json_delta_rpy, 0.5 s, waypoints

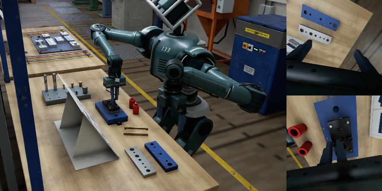R 307 -126 98, 0 0 -100, 100 2 0, 12. L 287 401 239, 0 0 -100, -18 98 0, 110. Base. Camera 821 1221 809, -41 -80 -43, -90 44 4

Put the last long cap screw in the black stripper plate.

{"right": {"position": {"x": 1.8, "y": -0.9, "z": -20.0}, "rotation": {"roll": -0.4, "pitch": 0.1, "yaw": -0.5}, "grip": 0.00}, "left": {"position": {"x": 0.2, "y": -0.5, "z": 0.9}, "rotation": {"roll": -0.1, "pitch": 0.3, "yaw": -0.6}}, "base": {"forward": 0.1, "left": 0.1, "turn_left": 0.0}}
